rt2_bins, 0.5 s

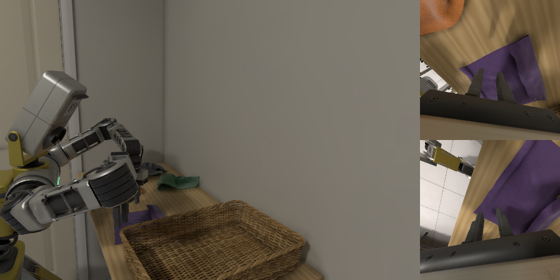R 297 -128 60, 0 0 -100, 73 69 0, 27. L 361 15 66, 0 0 -100, 76 -65 0, 27. Base. Camera 181 -1028 532, 43 88 -21, 90 -43 4

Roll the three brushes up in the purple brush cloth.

0 126 117 127 128 128 65 193 108 138 127 128 128 188 193 128 128 128
